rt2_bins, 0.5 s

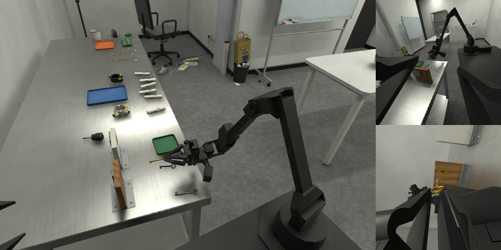R 435 -225 911, 16 99 -2, 35 -8 -94, 23. L 262 159 1080, 20 -98 -10, -91 -14 -39, 66. Camera -98 -35 1504, 70 -35 -62, -45 -90 1

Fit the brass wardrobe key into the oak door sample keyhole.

0 137 173 120 137 192 127 205 128 128 128 128 128 128 0
